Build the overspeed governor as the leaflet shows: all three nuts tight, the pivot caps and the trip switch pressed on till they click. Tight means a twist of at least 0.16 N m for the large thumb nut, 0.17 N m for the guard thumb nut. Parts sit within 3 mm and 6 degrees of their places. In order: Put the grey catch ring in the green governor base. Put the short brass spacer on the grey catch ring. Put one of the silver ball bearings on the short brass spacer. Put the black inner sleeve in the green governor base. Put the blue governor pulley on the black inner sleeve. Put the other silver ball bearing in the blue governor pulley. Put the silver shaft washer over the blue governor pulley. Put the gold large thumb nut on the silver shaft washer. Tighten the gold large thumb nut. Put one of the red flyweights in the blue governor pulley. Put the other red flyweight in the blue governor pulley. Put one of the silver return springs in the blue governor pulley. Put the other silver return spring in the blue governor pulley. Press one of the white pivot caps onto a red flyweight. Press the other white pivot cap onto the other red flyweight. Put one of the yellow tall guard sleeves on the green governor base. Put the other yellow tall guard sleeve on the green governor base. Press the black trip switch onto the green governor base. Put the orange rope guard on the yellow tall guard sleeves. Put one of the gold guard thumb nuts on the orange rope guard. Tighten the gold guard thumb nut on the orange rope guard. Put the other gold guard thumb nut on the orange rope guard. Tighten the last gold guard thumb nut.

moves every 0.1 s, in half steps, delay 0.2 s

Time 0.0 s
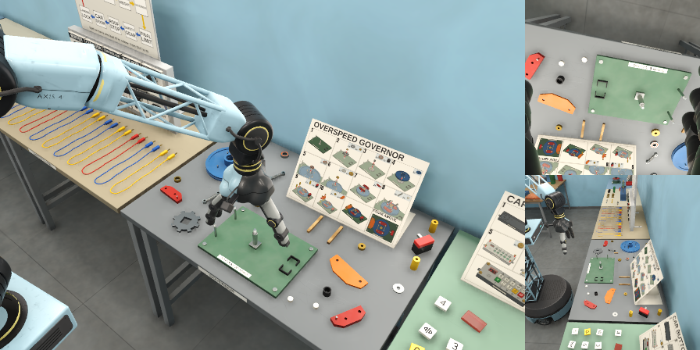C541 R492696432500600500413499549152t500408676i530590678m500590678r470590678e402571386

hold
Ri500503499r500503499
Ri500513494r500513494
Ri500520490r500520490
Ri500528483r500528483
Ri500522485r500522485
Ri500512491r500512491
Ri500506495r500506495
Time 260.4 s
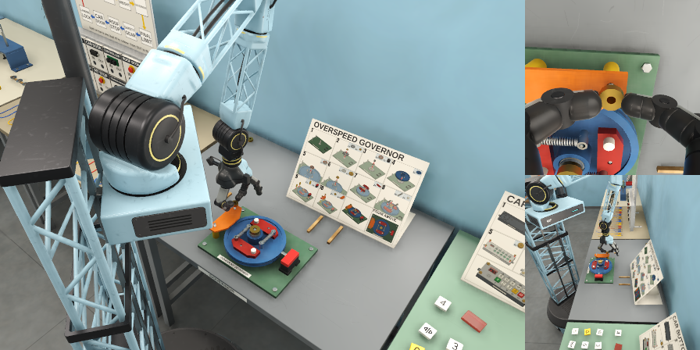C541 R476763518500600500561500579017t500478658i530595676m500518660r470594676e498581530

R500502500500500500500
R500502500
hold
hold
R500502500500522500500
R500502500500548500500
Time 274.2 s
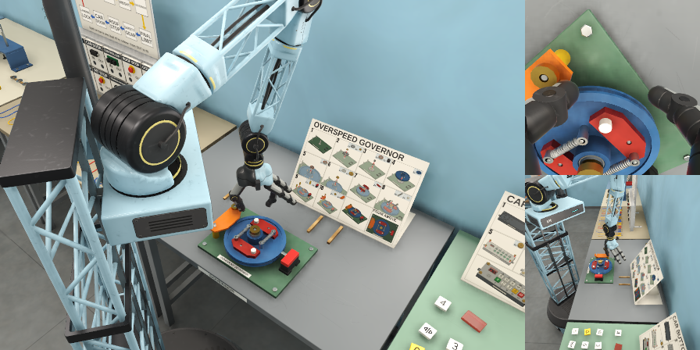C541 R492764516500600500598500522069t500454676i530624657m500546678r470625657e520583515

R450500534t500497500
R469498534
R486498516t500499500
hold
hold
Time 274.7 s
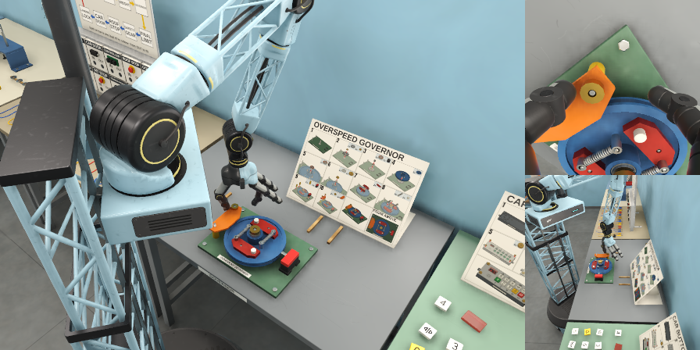C541 R481764519500600500598500522072t500451676i530624657m500546678r470625657e517585519

hold
R493500501500482500500t500502497m500498497
R487500501500460500500t500505492m500495492
R482500501500432500500t500508487m500492487
R480500500500414500500t500510484m500491485
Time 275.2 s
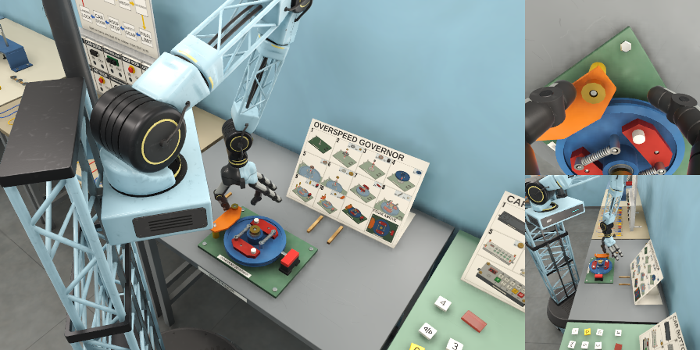C541 R480764519500600500596500529069t500453675i530624657m500545676r470625657e515585520

R485498495500404500500t500510489m500491490
R488498492500404500500t500508493m500490495
R493498492498404499500m500496499e443492529
R494500493498404499500t500503500m500496500e443492529
R497500497498404499500t500503501m500497500
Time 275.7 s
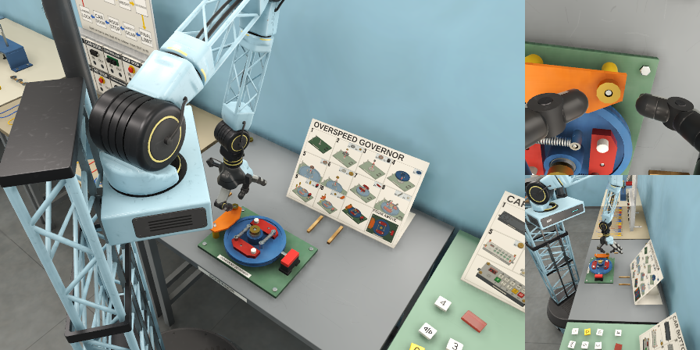C541 R476764518499600500548500588040t500467658i530624657m500530660r470625657e501582529

R501500498500406500500t500494506m500496499r500499501
R503500499501406498500t500501500i500495504m500492497r500495505
R503500499501406498500t500501499i500501500m500499499r500500501
R500500500498404499500t500504499m500502501r500501499
R499502502498404499500t500503500
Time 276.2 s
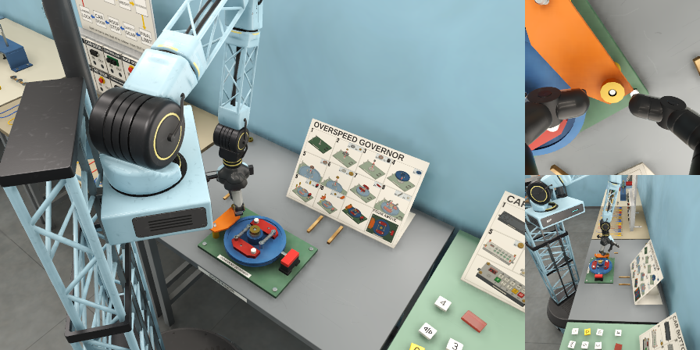C541 R476764518500600500466499594033t500467659i530622659m500524659r470623659e488581535

R502506501499404497500t500502500m500502501r500502498
R500510500501406498500
R500512500500406500500
R500512500498406499500
R502512501499404497500r500503497e436520522
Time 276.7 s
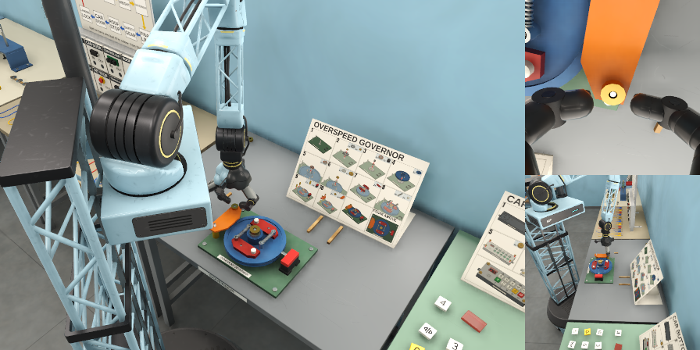C541 R476766518500600500407500536033t500471658i530625657m500526660r470622659e475583540

R499512502501410498500e436522520
R497510501500444500500e454520514
R496508498500478500500e472512509
hold
hold
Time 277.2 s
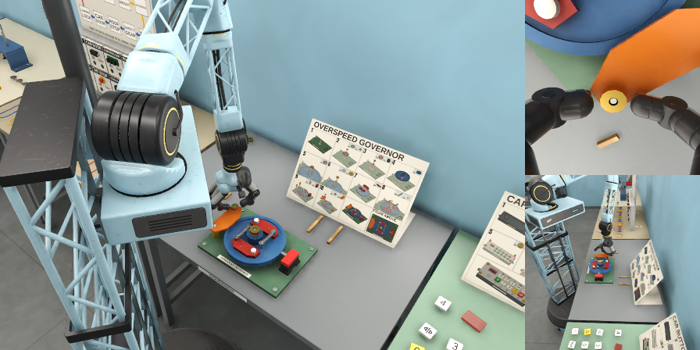C541 R476768518499600500405499470033t500471658i530625657m500527660r470622659e461588545

hold
hold
R501500498
R500500496
hold
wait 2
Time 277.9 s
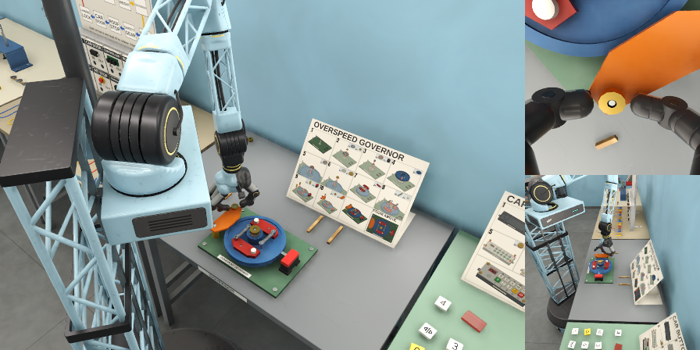C541 R476769517500600500405500470033t500471658i530625657m500527660r470622659e460589545

Rt500504500m500496500r500502498
Rt500505500m500495500
Rt500505500m500495500
Rt500504500m500495500r500503497
Rt500499500m500495500
Rt500498500m500499500
Rt500503497i500497503m500493496r500502498
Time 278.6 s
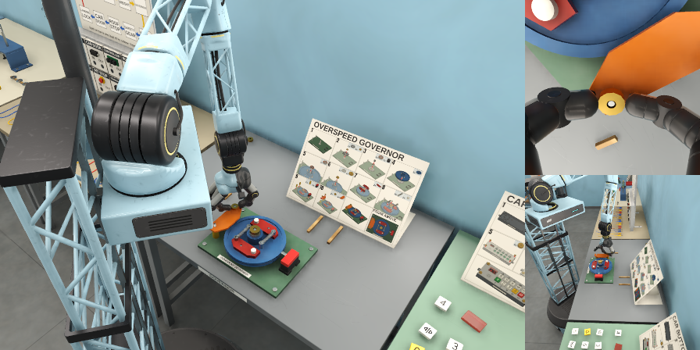C541 R476769517500600500405500470022t500475658i530625657m500521660r470621660e460589545

Rt500509495i500493506m500486492r500499501
Rt500511495i500493506m500483491r500495504
Rt500507497i500492506m500487494r500493506
Rt500508497i500492506m500486494r500492506
Ri500492506r500493505
Rt500509497i500492505m500485493
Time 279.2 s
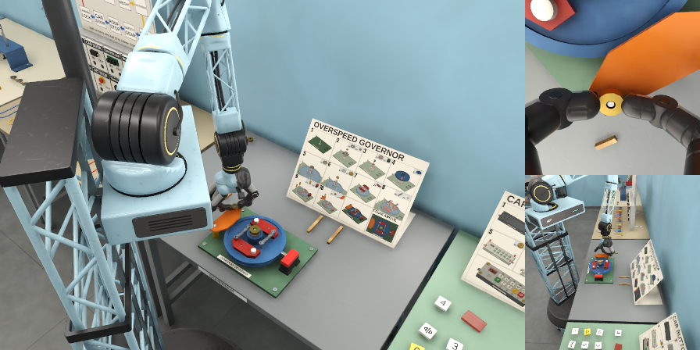C541 R476769517500600500405500470018t500477657i530618663m500518659r470616664e460589546

Rt500509496i500492505m500484492r500499501
Ri500492505
R500500500500504500500t500509495i500492505m500483491r500501499
R500500500500526500500t500510495i500493504
R500500500500548500500i500496502m500482491r500499500
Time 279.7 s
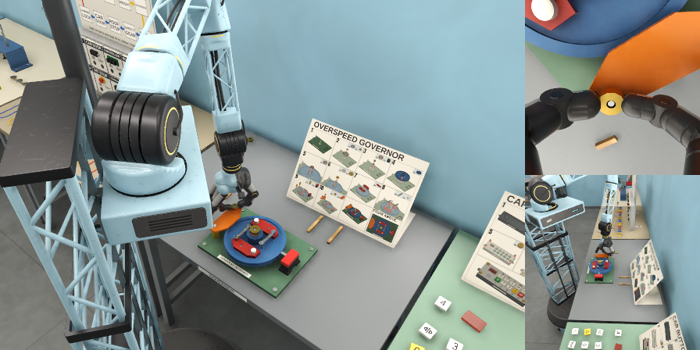C541 R476769517500600500405500470018t500477657i530606671m500518660r470608671e460589546

R500500500500564500500t500511495i500498501m500481490r500497502
R500500500500570500500t500512495i500498501m500480489r500495503
R500500500502574501500
R500500500501578503500r500498501
R502500501501586503500i500499500r500499500
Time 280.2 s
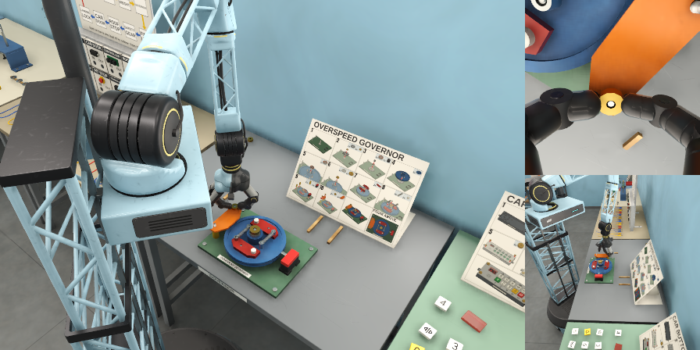C541 R476769517501600500400501510017t500477657i530599675m500518659r470605672e467587544

R502500501500592500500
R500502500500596500500i500499500r500498501
R500502500502598501500i500497501r500496502
R500502500502600501500
R500502500502600501500
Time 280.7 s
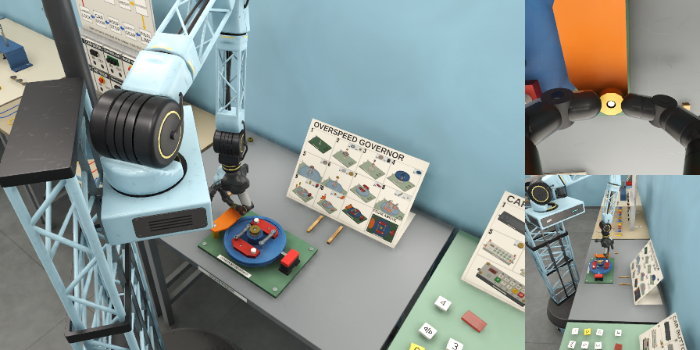C541 R476769518501600499429501570017t500478657i530597675m500518660r470602673e479586540

R500502500502598501500r500498501
R500502500502594501500e573508469
R500502500502588501500
R500502500502584501500
R500502500502576501500
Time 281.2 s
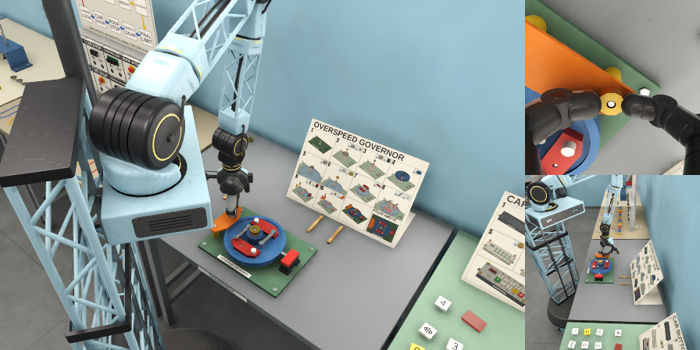C541 R476769518501600499516500599017t500478657i530594676m500518660r470598675e494587534

R500502500502572501500
R500502500502568501500
R500502500502560501500
R500504500500538500500
hold
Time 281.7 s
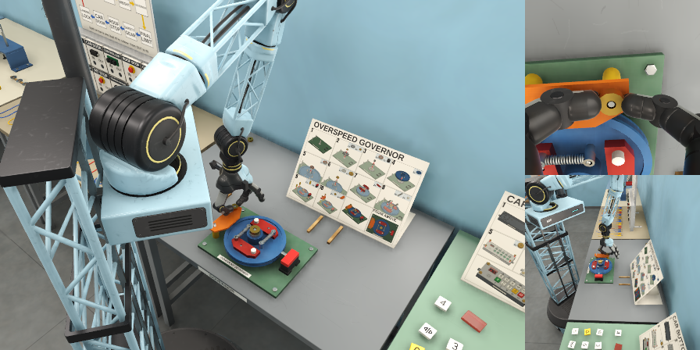C541 R476769518500600500574500567017t500478657i530594676m500518660r470597676e508589527

hold
hold
hold
R502502496502518501500
R502502495503538499500
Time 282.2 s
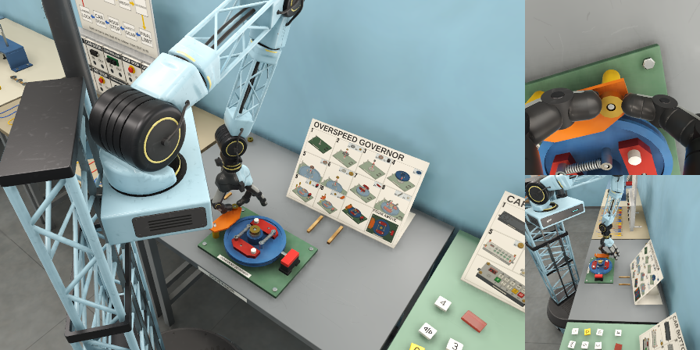C541 R476769518500600499585500553017t500478657i530594676m500518660r470597676e510590526

R502502495500548500500
R502502495500546500500
R499504497500530500500
hold
hold
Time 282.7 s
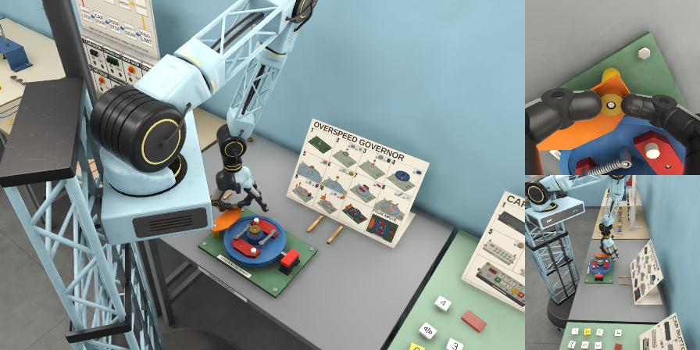C541 R476769518500600499596500527016t500478657i530594676m500518660r470597676e518592521

Rt500508496m500484492r500499500
Rt500503499m500494498
Rt500499500m500499500r500501500
Rm500501500r500501500
Rt500499500
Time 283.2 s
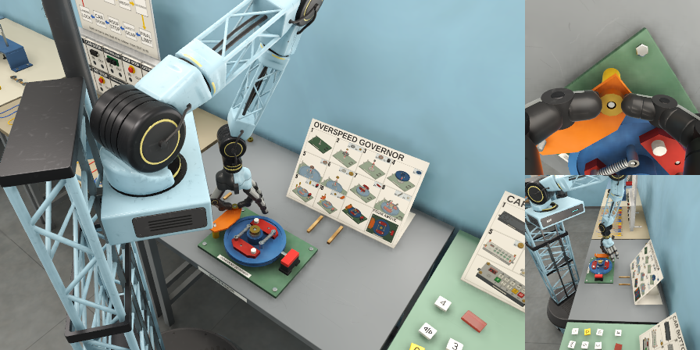C541 R476769518500600499598500521017t500478657i530594676m500518660r470596676e519592520

R500502500t500499500
Rt500497500m500502500
Rt500493501i500510495m500507499r500509495
Rt500492502i500517491m500508500r500515491
Rt500496501i500519488m500505500r500520487
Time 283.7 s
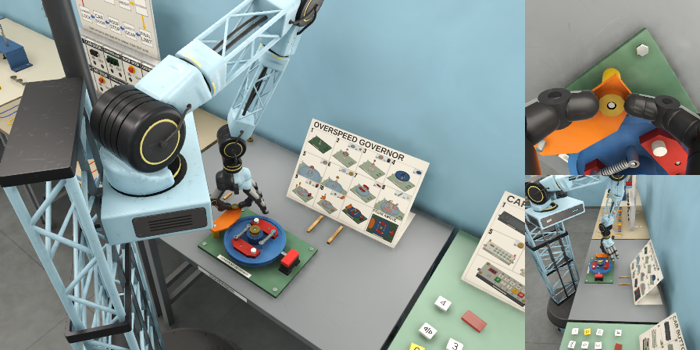C541 R476769518500600499598500522022t500475657i530595676m500521660r470598676e519592520

Rt500499500i500516489r500517488
Rt500501500i500513490r500512490
Ri500508494r500507494
Ri500506496
Ri500504497
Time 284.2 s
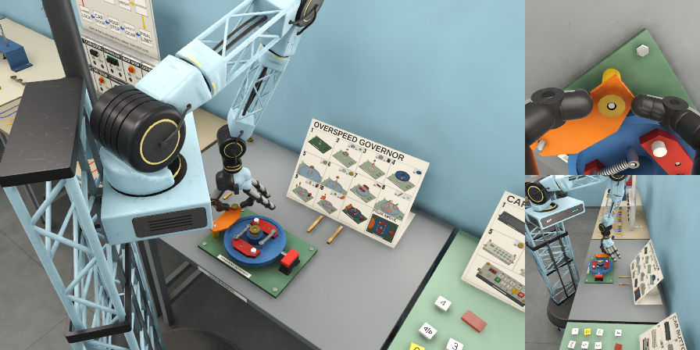C541 R476769518500600499598500522033t500470658i530619661m500527660r470621660e519593520

Rr500504496
hold
Ri500503497
R499490502t500503500i500504497m500497501r500503497
R501472507500496500500t500502499i500503497m500497499r500503497
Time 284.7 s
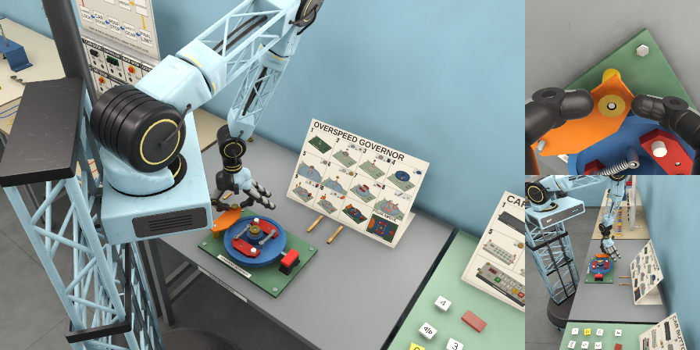C541 R476769518500600499598500522033t500471658i530621660m500527660r470621660e519593520

R502468529503484499500t500506497i500499500m500491496r500500499
R505480562503466497500t500502500i500502498m500498500r500504496
R505498588502452496500t500502499i500500501m500496499r500504497e400468558
R507506602502444496500t500498501i500503498m500503502r500507494
R507508602502442496500t500499501r500505496
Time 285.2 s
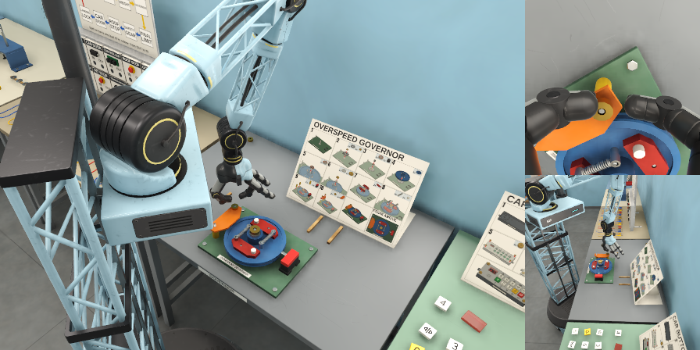C541 R477764526501600501593499537023t500475657i530623658m500521658r470619662e512586523

R509506603502442495500
R506506604502442495500m500501501r500501499
R506508608503440493500
R508508609503438493500
R507506611501436492500
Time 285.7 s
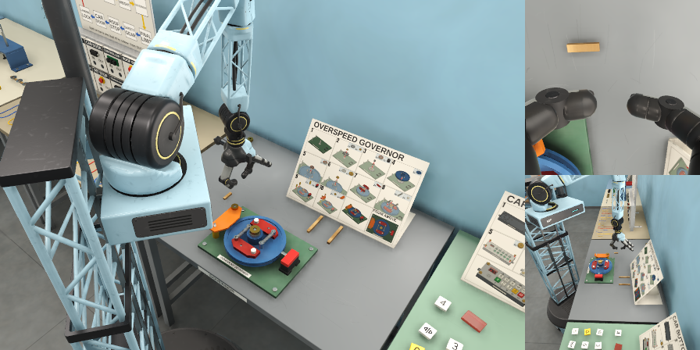C541 R479767552502600504563496577027t500474658i530625657m500524660r470624657e482582538

R507506613501436492500
R507508613501438492500
R509508612502438490500
R509508612502438490500
R507508611500436489500
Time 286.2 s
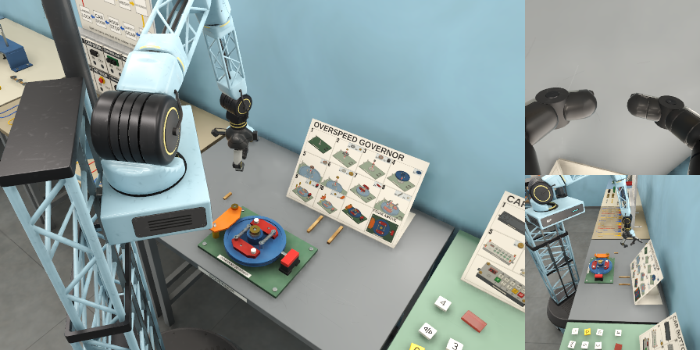C541 R481769580505600507512493599027t500474658i530625657m500524660r470625657e460589546

R507508611500438491500e476550514
R509508612500438491500e486554511
R507508611500438489500e495558511
R509508607500438489500e502562510
R508504604500442489500e504558506
